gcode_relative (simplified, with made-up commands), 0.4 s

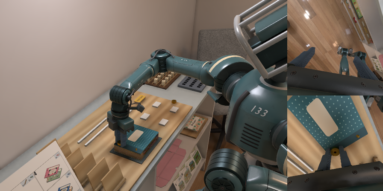R 432 -294 65, 0 0 -100, -41 91 0, 24. L 393 339 265, 0 0 -100, 0 -100 0, 110. Base. Camera 633 662 827, -25 -83 -49, -96 28 2

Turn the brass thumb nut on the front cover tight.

T1 G91 G1 X0.0 Y0.0 Z0.0 A0.0 B0.0 C-36.1 S0.0
